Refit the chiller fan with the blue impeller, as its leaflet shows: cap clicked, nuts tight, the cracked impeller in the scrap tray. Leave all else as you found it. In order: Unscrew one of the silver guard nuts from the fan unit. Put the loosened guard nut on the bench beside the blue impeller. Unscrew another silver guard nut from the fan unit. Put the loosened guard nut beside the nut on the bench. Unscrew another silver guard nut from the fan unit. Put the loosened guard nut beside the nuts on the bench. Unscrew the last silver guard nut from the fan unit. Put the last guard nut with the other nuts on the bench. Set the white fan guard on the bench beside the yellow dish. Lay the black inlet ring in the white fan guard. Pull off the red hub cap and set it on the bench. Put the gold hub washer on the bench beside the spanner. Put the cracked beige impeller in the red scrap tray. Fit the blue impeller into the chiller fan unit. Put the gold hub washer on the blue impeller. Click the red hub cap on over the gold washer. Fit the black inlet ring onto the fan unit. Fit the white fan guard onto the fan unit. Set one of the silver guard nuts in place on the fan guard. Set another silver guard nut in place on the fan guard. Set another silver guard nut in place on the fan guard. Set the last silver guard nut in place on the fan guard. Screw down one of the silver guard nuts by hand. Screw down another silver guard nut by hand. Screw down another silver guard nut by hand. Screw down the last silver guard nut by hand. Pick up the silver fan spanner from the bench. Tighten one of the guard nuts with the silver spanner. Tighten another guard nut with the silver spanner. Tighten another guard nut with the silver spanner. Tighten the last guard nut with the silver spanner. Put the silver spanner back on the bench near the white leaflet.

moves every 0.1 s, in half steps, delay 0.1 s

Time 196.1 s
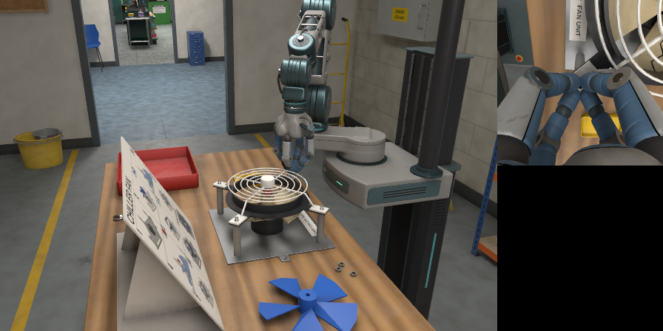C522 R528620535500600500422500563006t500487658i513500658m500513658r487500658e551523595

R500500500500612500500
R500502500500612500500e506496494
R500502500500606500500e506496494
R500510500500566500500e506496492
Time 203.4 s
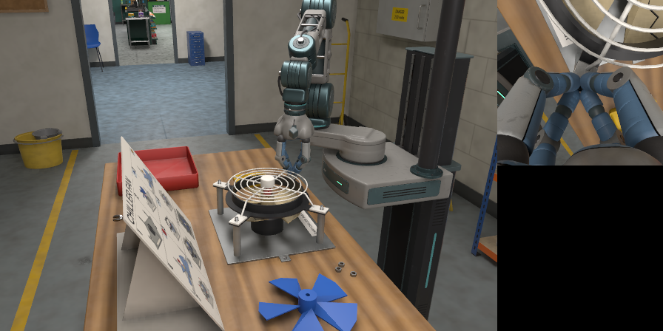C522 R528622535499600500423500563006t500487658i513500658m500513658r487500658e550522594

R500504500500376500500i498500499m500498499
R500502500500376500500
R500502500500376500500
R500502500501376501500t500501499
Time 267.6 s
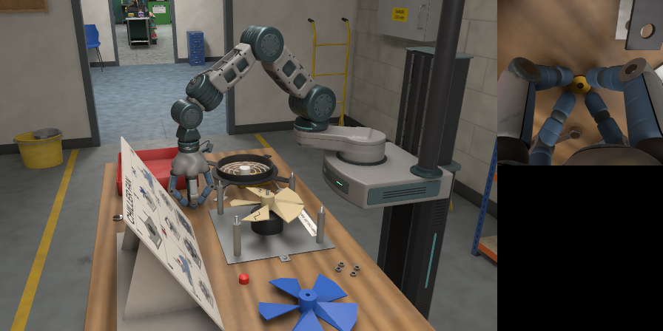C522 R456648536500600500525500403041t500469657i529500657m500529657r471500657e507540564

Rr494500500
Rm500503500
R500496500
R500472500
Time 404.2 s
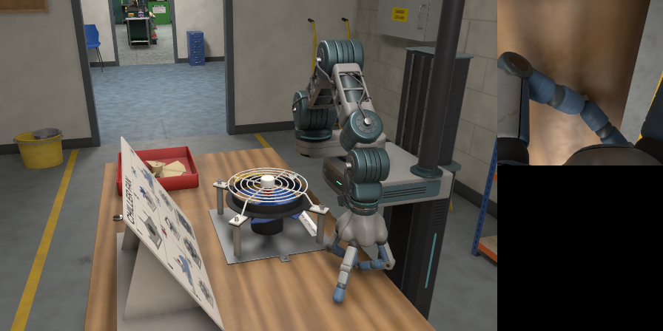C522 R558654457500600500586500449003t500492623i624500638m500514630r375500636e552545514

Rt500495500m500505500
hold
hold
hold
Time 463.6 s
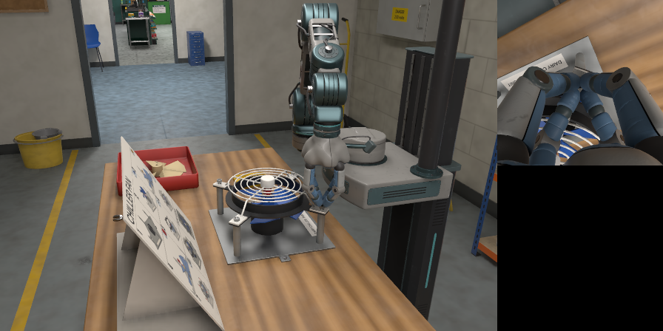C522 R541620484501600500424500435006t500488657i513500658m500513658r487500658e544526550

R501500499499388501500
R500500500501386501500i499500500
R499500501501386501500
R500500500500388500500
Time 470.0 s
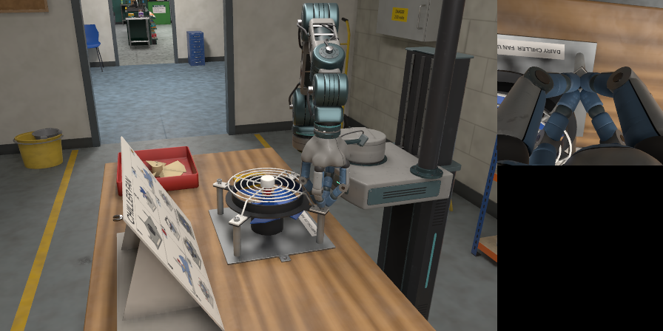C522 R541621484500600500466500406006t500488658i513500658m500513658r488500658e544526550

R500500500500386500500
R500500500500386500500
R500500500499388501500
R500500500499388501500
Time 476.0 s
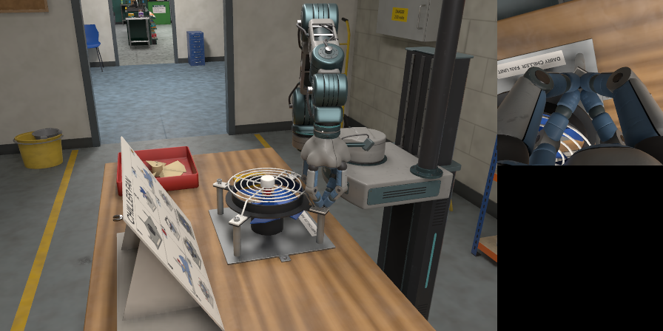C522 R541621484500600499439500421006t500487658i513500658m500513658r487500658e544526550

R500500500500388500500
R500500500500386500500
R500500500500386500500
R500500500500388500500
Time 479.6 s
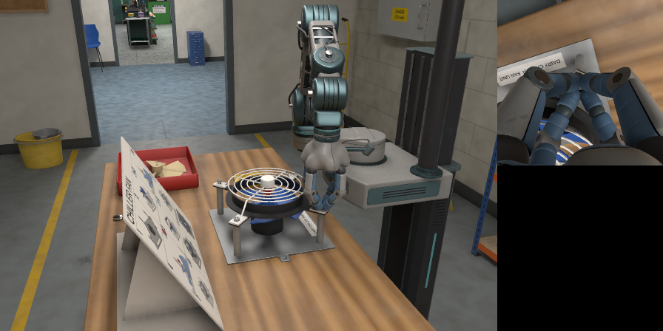C522 R541623484500600500413500451006t500488657i512500658m500513658r487500658e544526549

R501506501500624500500r503500498
R501506501500624497500m500496498
R500506500500624497500
R500506500500624500500r504500499
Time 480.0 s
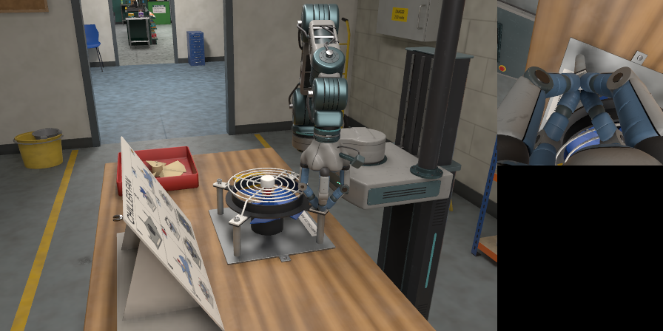C522 R541623484500600499408501538006t500488657i512500658m500513658r488500657e544526549

R503506500500624500500t500502500e500506500
R501506501500624500500
R501506501501616499500
R500506500501574499500i497500499m500495499
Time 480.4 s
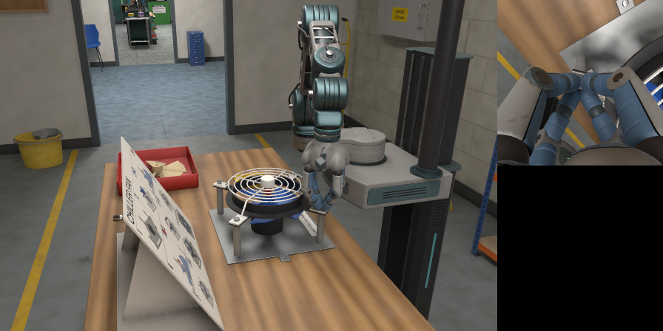C522 R541623484500600500470500595005t500488658i513500658m500513657r488500658e544527549

R500506500500528500500r503500498
R500506500500506500500t500502499
R500506500
Rm500495498
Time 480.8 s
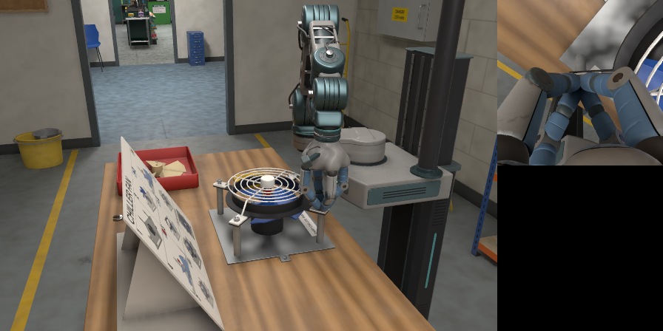C522 R541623484500600500482500598005t500488658i513500658m500512658r488500657e544527549

R500502500500476500500m500495497
R500492500500432500500r502500499
R500488500500400500500i497500498
R501490501500388500500t500500499i498500499m500498499r500500499
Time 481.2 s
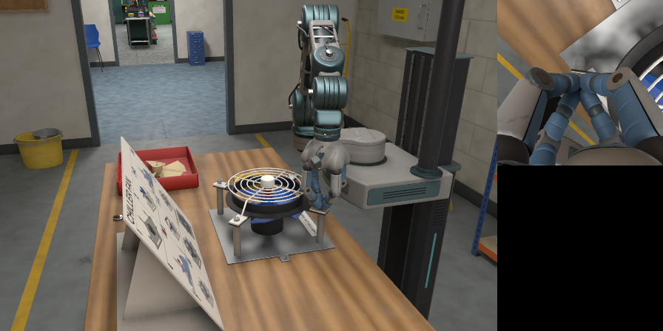C522 R541622484500600500452500588004t500488658i512500658m500511657r489500657e544526550

R501496501500386500500i499500500m500500499r499500500
R500500500500388500500t500499500i499500500m500501500
R499500499500388500500t500501500i499500500
R500500500500388500500t500501500i500500499
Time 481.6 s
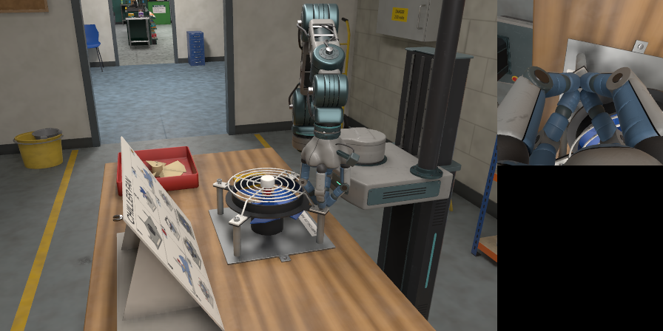C522 R541621484500600500401500513006t500487658i512500658m500513658r487500657e544526550

R500500500500386500500t500501500r501500500
R500500500499386501500m500499500
R500500500499388501500i499500500
R500500500501388501500
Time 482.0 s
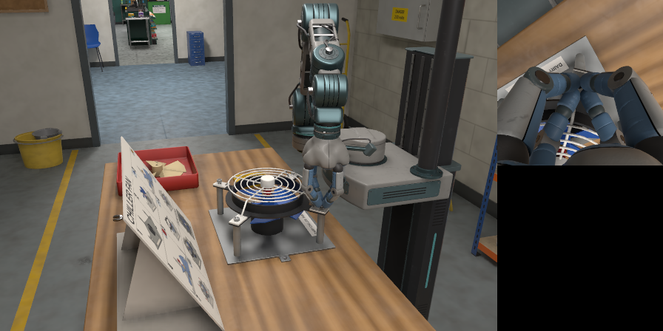C522 R541621484500600499418500443006t500488658i513500657m500513658r487500658e544526550

R500500500501388501500
R500500500500386500500
R500500500500386500500
R500500500500388500500
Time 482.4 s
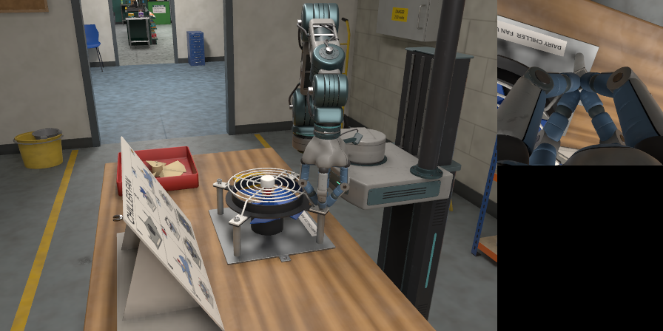C522 R541621484500600499497499400006t500487658i513500658m500513658r487500658e544526550

R500500500501388501500
R500500500501388501500
R500500500500386500500
R500500500500386500500
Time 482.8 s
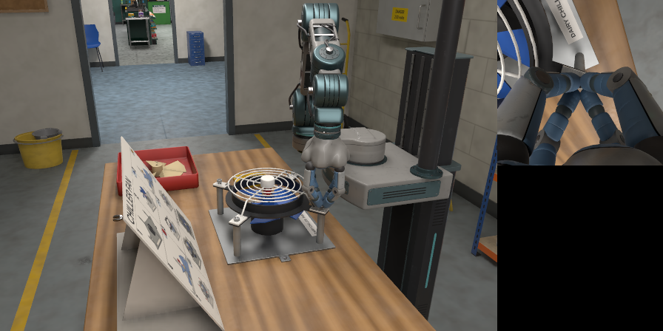C522 R541621484500600500572500431006t500487658i513500658m500513658r487500658e544526549

R499500501499388501500
R501500501499388501500
R501500501500388500500
R500500500500388500500
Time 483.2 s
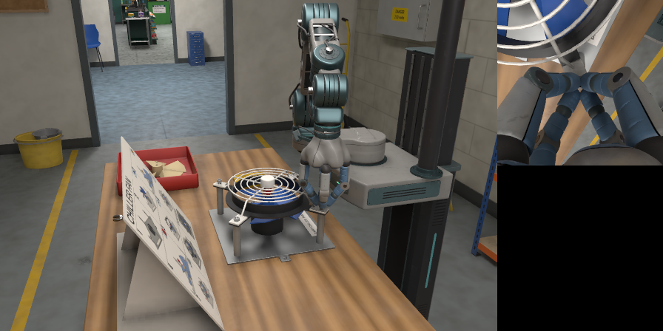C522 R542621484500600500600500506006t500487658i513500658m500513658r487500658e544526550

R499500499500386500500
R500500500499386501500
R500500500499388501500e499506504
R501500501499388501500
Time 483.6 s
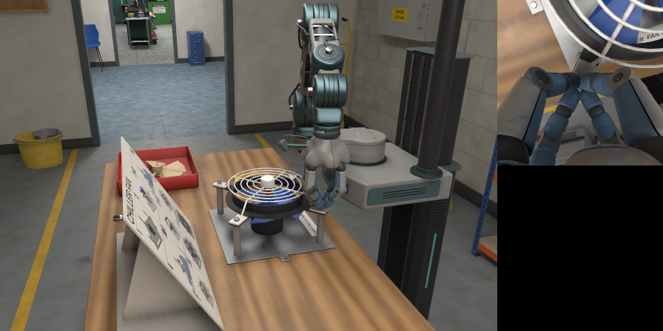C522 R541621484500600499570500572006t500487658i513500658m500513658r487500658e544526550

R500506503500412500500
R500516500500456500500
R499516499500516500500
R500508500500574500500
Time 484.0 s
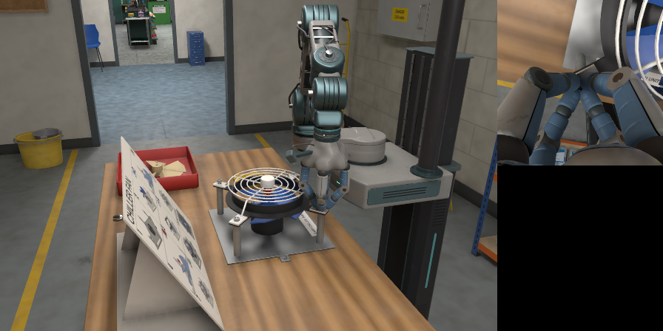C522 R541623484500600500528500596006t500488658i513500658m500513658r487500658e544527549

R501506501500610500500
R500506500500622500500
R500506500501624499500m500499499
R500506500501624499500i498500499
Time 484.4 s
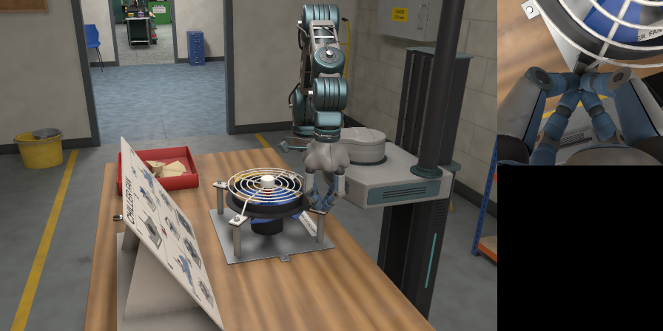C522 R541623484500600499592500539006t500487658i513500658m500513658r487500658e544526549

R501506501500624500500
R501506501500624500500t500501499
R501506501501624499500m500498499e497508500
R500506500501624499500i498500499r502500499
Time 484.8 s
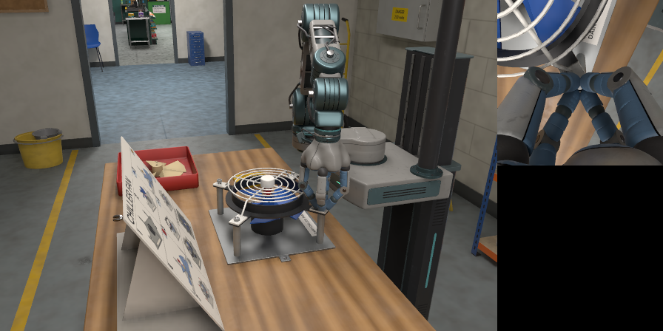C522 R541623484500600500588500452006t500487657i513500658m500513657r487500658e544527549

R501504501499624499500
R501506501499624499500
R501506501501624499500t500502499
R500504500501624499500r503500499
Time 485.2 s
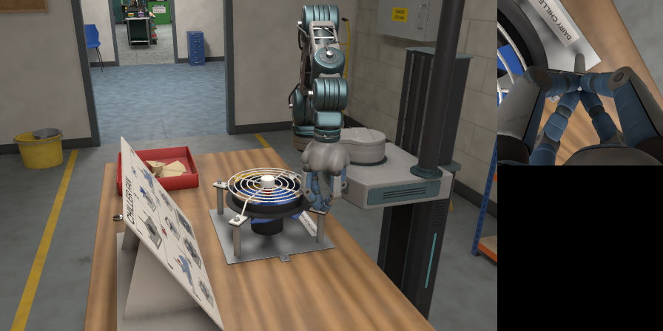C522 R541623484500600499517499401006t500487657i512500657m500513657r487500658e544527549

R500504500501624499500t500502500m500498500
R501504501499624499500
R501506501499624499500r504500499
R500506500501624499500i498500499m500497499
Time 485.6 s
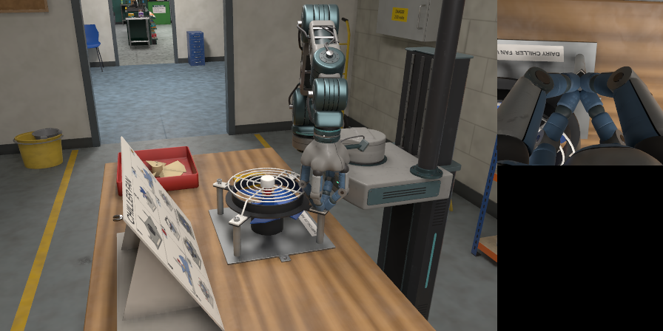C522 R541623484500600499433499425006t500488658i512500657m500513658r487500658e544526549

R500506500501624499500
R500506500500624500500
R501506501500624500500t500502499i497500500e499506501
R503506500499624499500r504500498
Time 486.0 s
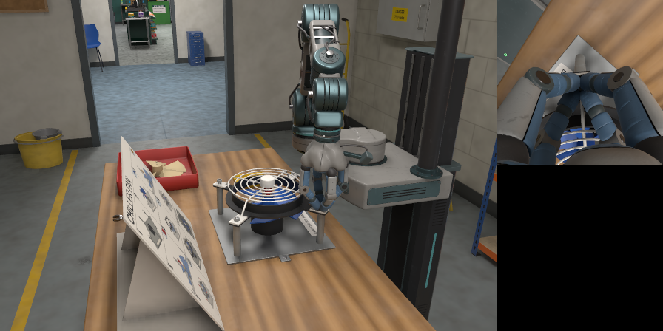C522 R541623484500600500400500494006t500488658i512500657m500513658r488500658e544526549

R501506501499624499500
R500506500501624499500m500496498
R500506500501624499500
R500506503500624500500
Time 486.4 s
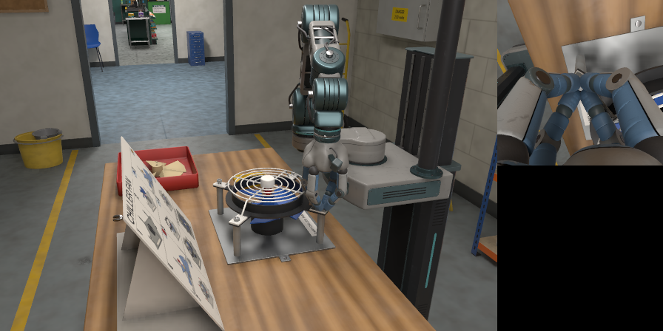C522 R541623484500600500442500582005t500488657i512500658m500513658r488500657e544527549

R501506501500598500500i497500498
R501506501501550499500t500501499
Ri497500498
hold
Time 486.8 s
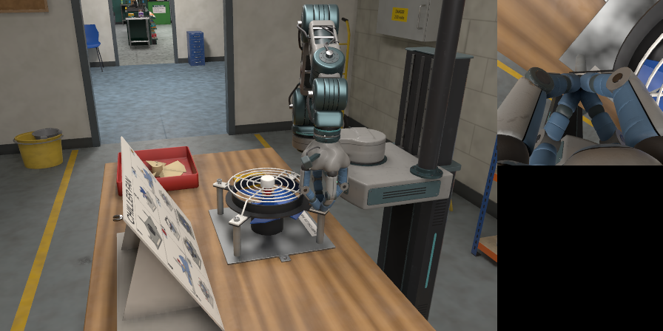C522 R541623484500600500482500598004t500488657i512500658m500512657r489500657e544526549

Rr502500499
R500504500500498500500t500501500
R500488500500480500500i497500498
R500472503500458500500
R500464506500428500500t500501500i498500499m500499499r501500500
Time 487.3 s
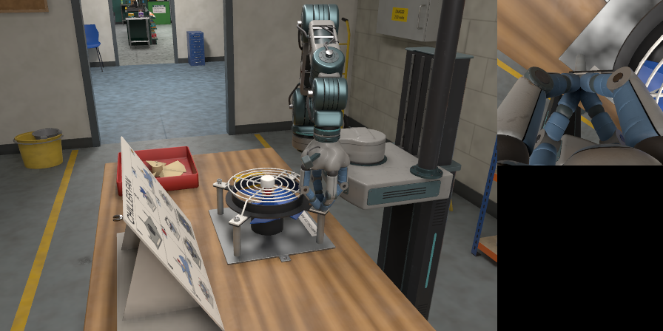C522 R541622484500600500476500597004t500488657i512500657m500512657r489500657e544526550

R497462511500402500500t500500499i499500500m500500499r499500500
R494464520500390500500t500500499i499500500m500501500
R493464530500388500500t500500499i499500500m500499500
R490466538501388501500t500501500m500499500
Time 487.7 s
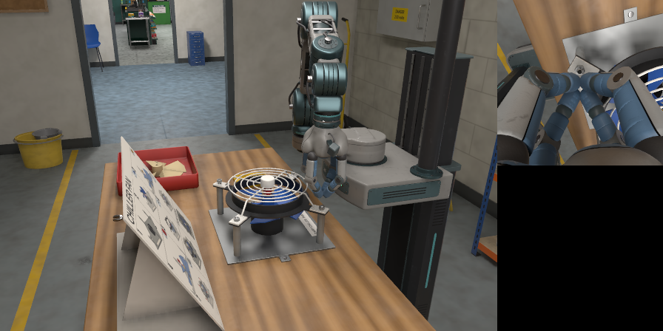C522 R541613487500600499416501554006t500487657i512500658m500513657r487500658e544524557

R488470542501388501500m500499500
R488476545501388501500
R488482548500388500500i499500500
R488486551500388500500r501500500
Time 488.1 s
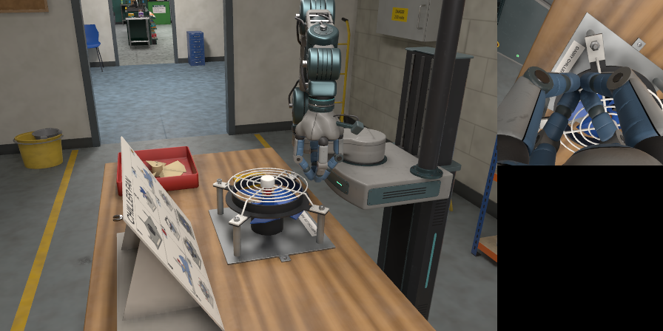C522 R538607496500600499403499475006t500488657i513500658m500513658r487500657e544522568

R488488551501388501500
R487490552501388501500
R487492552503388500500
R487496552503388500500
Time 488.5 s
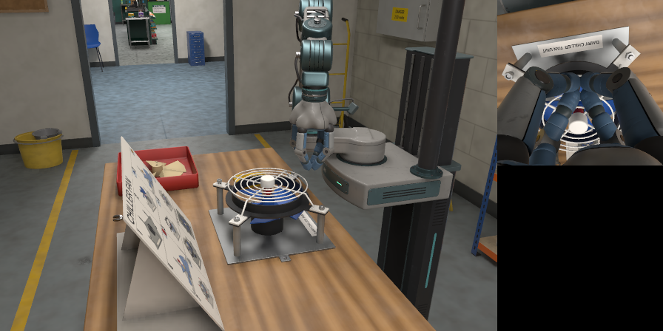C522 R536605506500600499444499417006t500488658i513500658m500513658r487500658e545522576

R486500551501388501500
R488502551501388501500
R487504552501388501500
R488508551500388500500
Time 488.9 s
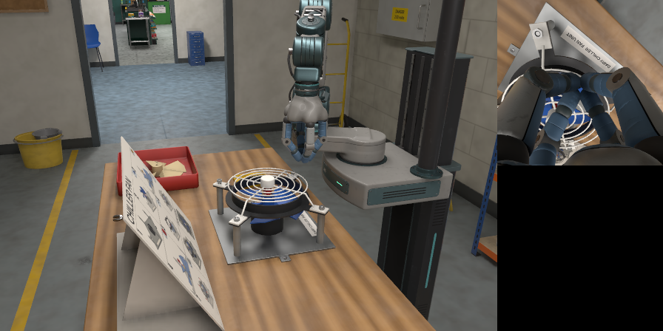C522 R533605519500600499533499406006t500488658i513500658m500513658r487500658e548522589

R487510549500388500500
R488514545501388501500
R490518541501388501500
R491520534501386501500
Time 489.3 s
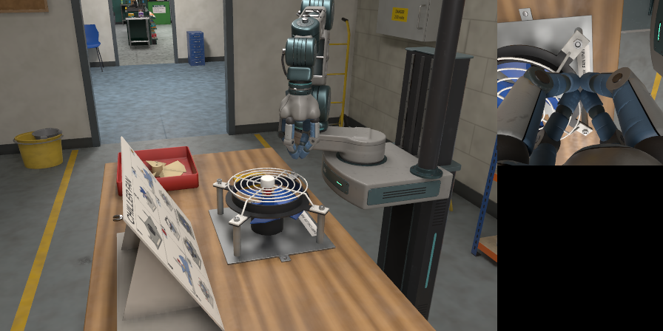C522 R530608529500600499592499461006t500488658i513500658m500513658r487500658e550523596

R493524530501386501500
R494526523500388500500
R497526514500392500500
R499526507499408501500
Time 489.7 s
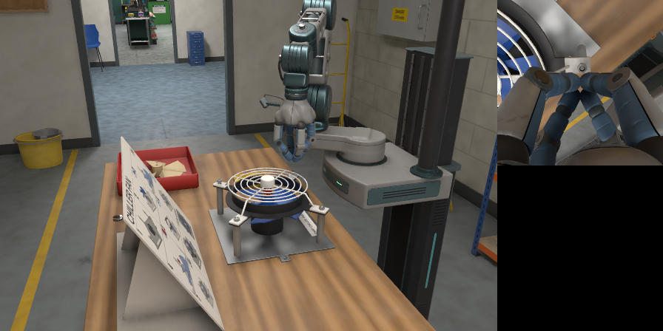C522 R529613534501600500591499541006t500488658i513500658m500513658r487500658e552523598

R499526501499432501500
R499518501500462500500
hold
hold
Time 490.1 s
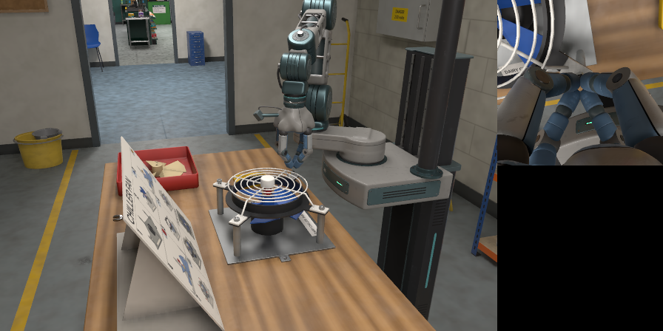C522 R528617535501600500566500575006t500488658i513500658m500513658r487500658e551523597

hold
R500510500500484503500
R500520497500470503500
R500526497500478500500
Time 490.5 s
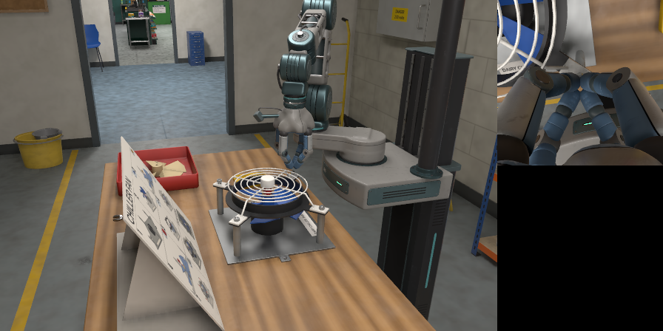C522 R528619535499600500560501580006t500488658i513500658m500513658r487500658e551523596

R500522500500500500500
R499514501500548500500e499492490
R500506500500596500500i499500499
R501506501500618500500
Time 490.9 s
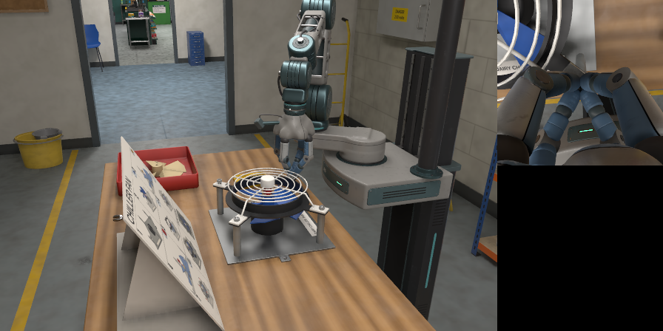C522 R528622535500600500573500568006t500488658i513500658m500513658r487500658e550522594

R500506500500622500500
R500504500500624500500
R500504500499624499500i498500499m500498500
R500506500499624499500m500498499
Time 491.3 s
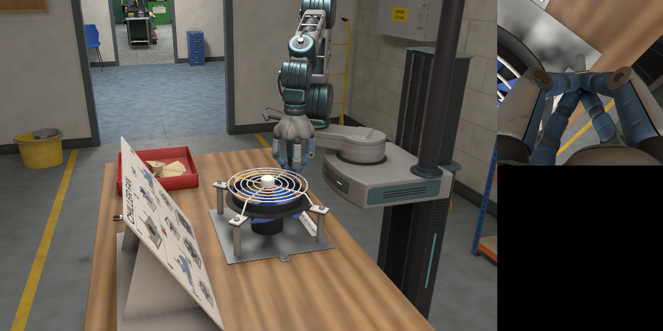C522 R528622535499600500600501498007t500487658i513500658m500513658r487500658e550522594

R500504500500624500500r502500499
R500504500500624500500m500498499
R500504500500624500500i497500499m500497499
R500504500500624500500
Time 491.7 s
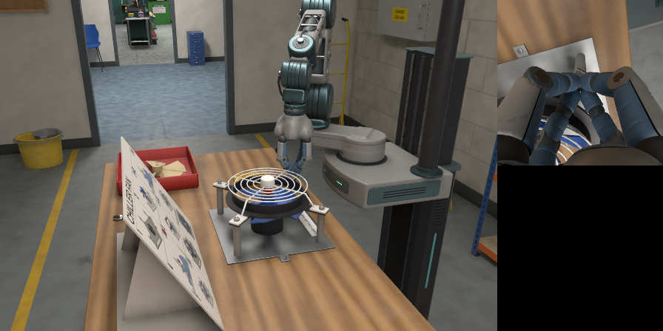C522 R528622535499600500551500414007t500487658i513500658m500513658r487500658e550522594

R500504500499622499500t500502499
R500504500499622499500i497500498
R500504500499624499500m500497499
R500504500500624500500i497500498e507500493
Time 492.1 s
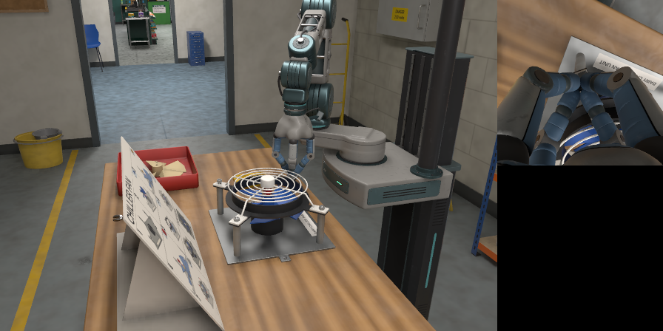C522 R528622535499600500464499407006t500487657i513500658m500513658r487500658e550522594

R500504500500624500500t500502500
R500504500499624499500i497500499m500497499r503500499
R499506499499622499500
R500506500499622499500t500503499
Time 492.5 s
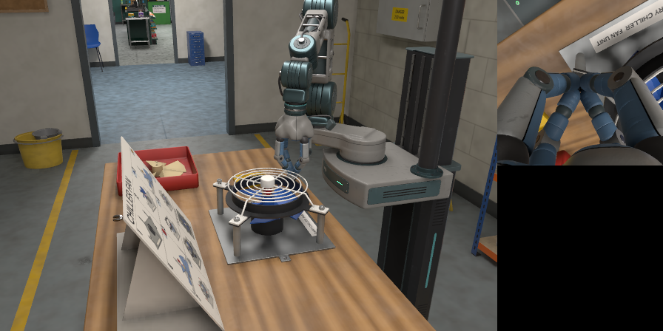C522 R528622535500600500405500470006t500487658i512500657m500513658r487500658e551522593

R500506500499624501500i497500499m500496499
R500506500500624500500
R500506500499624499500i496500499m500496498
R500506500499624499500
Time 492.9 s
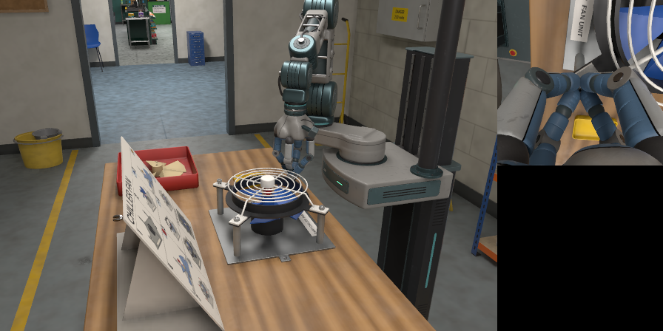C522 R528622535500600500417500556006t500488658i512500657m500513658r487500658e552522593

R500506500500622500500
R500506500500622500500t500503498r504500498
R500506500500616500500m500495498
R500506500500574500500
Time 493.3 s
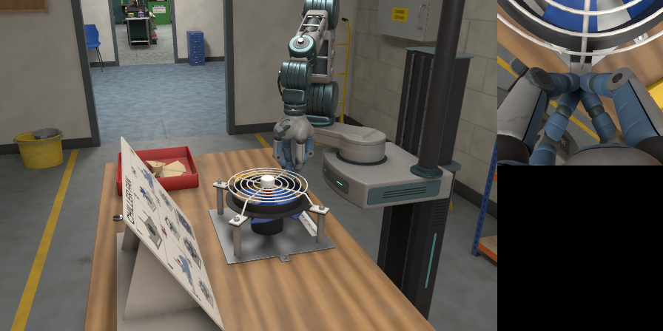C522 R528622535500600500480500598006t500488658i512500658m500513658r487500658e552522593

R500506500500528500500
R500506500500506500500
Rm500495497
hold
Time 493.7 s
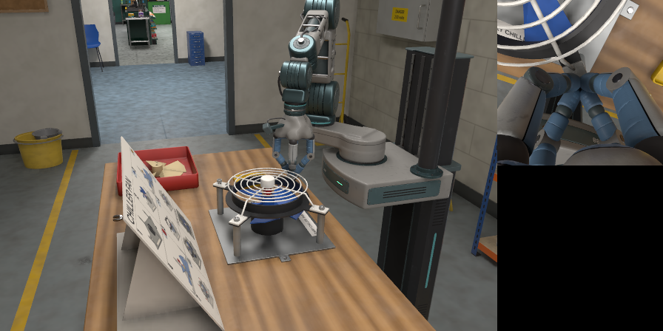C522 R528622535499600500513500599005t500488657i512500658m500512658r488500658e552522593

R500500500500476500500i497500498
R500490500500432500500
R500486500500398500500
R500490500500388500500t500501500i499500500m500499500r501500500
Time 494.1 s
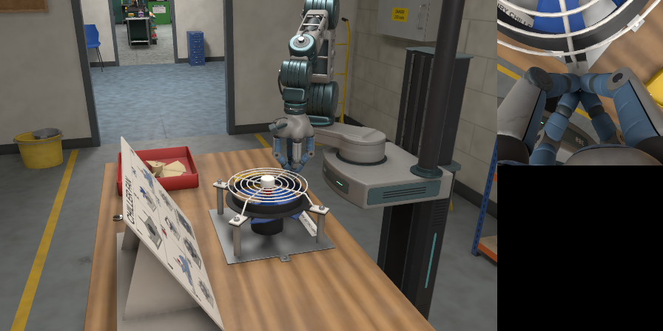C522 R528620535499600499471500596004t500488657i512500657m500512657r488500657e552522594

R500498500501388501500t500500501i499500500m500500501r501500500
R499500499501388501500i500500501r499500500
R500500500501386499500i500500499r500500499
R500500500501386499500t500500499i499500499
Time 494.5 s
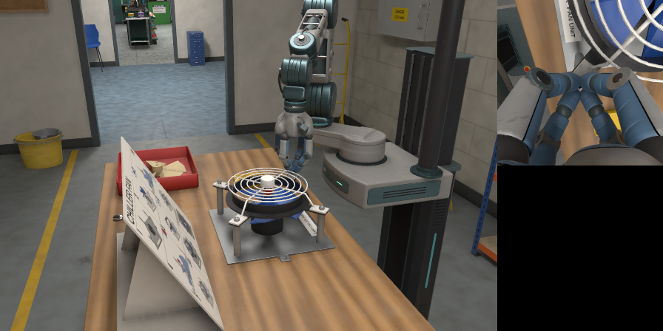C522 R528620535499600500415500552006t500488658i513500658m500513658r487500658e552522595

R500500500500388500500i499500499
R500500500501388501500r501500500
R500500500501388501500
R500500500500386500500
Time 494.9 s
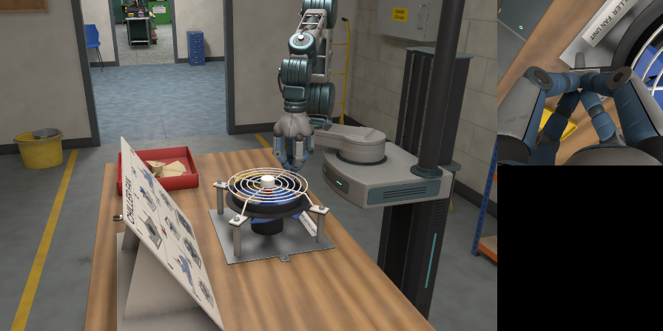C522 R528620535499600500408499462006t500487657i513500658m500512658r487500658e551522595

R500500500500386500500
R500500500501388501500
R500500500501388501500
R500500500503388500500
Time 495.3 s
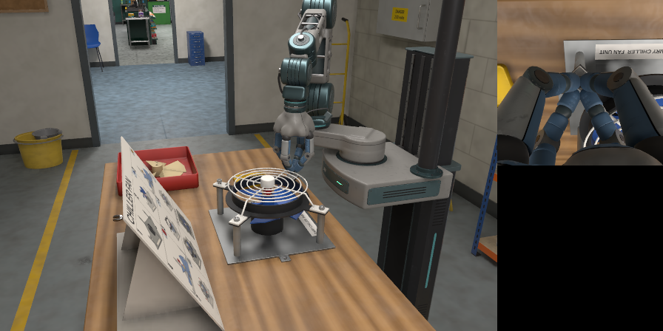C522 R528620535499600499457499410006t500487657i513500658m500512658r487500658e551522595

R500500500501388499500
R500500500500386500500
R500500500500386500500
R500500500501388501500
